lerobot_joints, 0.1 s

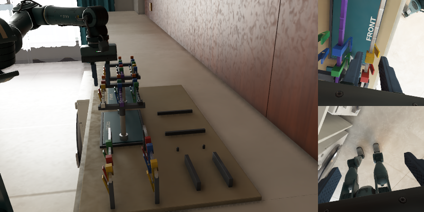R joints 112 39 -89 109 -69 98 -108, 395 -133 258, 0 0 -100, 0 -100 0, 110. L joints 77 134 -72 130 -78 90 -49, 153 502 175, 1 1 -100, -72 -69 -1, 29. Torso joints 490. Base. Camera 878 -189 481, -54 75 -37, 82 58 -2
{"right_j1.pos": 112.1, "right_j2.pos": 39.1, "right_j3.pos": -89.4, "right_j4.pos": 109.3, "right_j5.pos": -68.9, "right_j6.pos": 97.8, "right_j7.pos": -108.1, "right_grip.pos": 100, "left_j1.pos": 76.7, "left_j2.pos": 134.3, "left_j3.pos": -71.7, "left_j4.pos": 129.7, "left_j5.pos": -78.0, "left_j6.pos": 90.4, "left_j7.pos": -49.2, "left_grip.pos": 26, "t1.pos": 490.4, "forward.pos": 0.0, "left.pos": 0.0, "turn_left.pos": 0.0}

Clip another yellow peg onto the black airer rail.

{"right_j1.pos": 112.1, "right_j2.pos": 39.0, "right_j3.pos": -89.4, "right_j4.pos": 109.1, "right_j5.pos": -68.8, "right_j6.pos": 97.8, "right_j7.pos": -108.2, "right_grip.pos": 100, "left_j1.pos": 76.1, "left_j2.pos": 130.3, "left_j3.pos": -65.6, "left_j4.pos": 130.4, "left_j5.pos": -74.9, "left_j6.pos": 94.3, "left_j7.pos": -43.5, "left_grip.pos": 26, "t1.pos": 489.5, "forward.pos": 0.1, "left.pos": 0.0, "turn_left.pos": 0.0}
